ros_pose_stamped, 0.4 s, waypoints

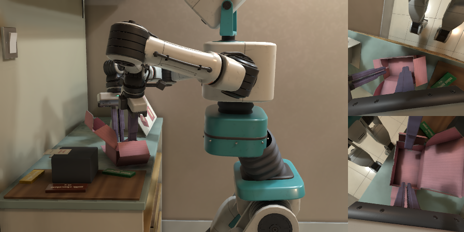R 443 -82 53, -11 24 -97, 88 47 1, 8. L 372 29 85, 11 -33 -94, -46 82 -35, 0. Base. Camera 103 1290 412, 10 -98 -19, -99 -10 1
right_pose: {position: {x: 0.4431, y: -0.0818, z: 0.0534}, orientation: {x: -0.510, y: -0.850, z: -0.073, w: 0.110}}
right_gripper: {position: 0.0077}
left_pose: {position: {x: 0.3718, y: 0.0289, z: 0.0849}, orientation: {x: -0.244, y: 0.953, z: -0.178, w: 0.014}}
left_gripper: {position: 0.0000}
base: {forward: 0.0000, left: 0.0000, turn_left: 0.000}

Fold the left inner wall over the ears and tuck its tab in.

right_pose: {position: {x: 0.4427, y: -0.0823, z: 0.0448}, orientation: {x: -0.511, y: -0.850, z: -0.069, w: 0.111}}
right_gripper: {position: 0.0096}
left_pose: {position: {x: 0.3569, y: 0.0845, z: 0.1008}, orientation: {x: -0.254, y: 0.938, z: -0.235, w: -0.027}}
